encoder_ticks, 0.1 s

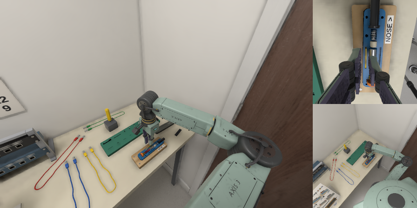R joints 77 94 -79 122 -81 97 -69, 617 -109 73, 1 1 -100, -91 -41 -1, 11. Torso joints 621. Base. Camera 240 -27 568, 79 -25 -57, -30 -95 0
2921,3114,1146,3432,1123,3147,1267,11,621,0,0,2048

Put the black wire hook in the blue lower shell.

2852,3137,1160,3403,1147,3153,1306,13,621,0,0,2048
